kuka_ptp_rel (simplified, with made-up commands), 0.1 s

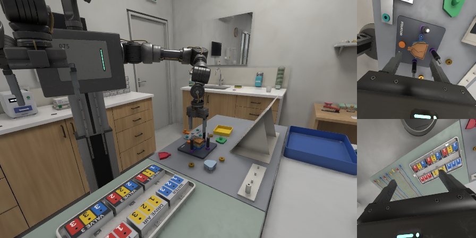R joints 139 12 -134 117 -43 31 -172, 459 -140 387, 0 0 -100, 0 100 0, 110. L joints 83 66 -107 112 -69 -11 61, 404 443 119, 0 0 -100, 96 29 0, 73. Torso joints 883. Camera 1003 -117 465, -76 55 -33, 60 80 -3

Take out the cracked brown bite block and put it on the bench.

R: PTP_REL {A1 0.13, A2 0.05, A3 0.02, A4 -0.03, A5 -0.04, A6 0.16, A7 -0.06}
L: PTP_REL {A1 -0.03, A2 -0.73, A3 -2.14, A4 -1.00, A5 2.23, A6 -0.36, A7 -0.51}
SET_torso({t1 -1.1})
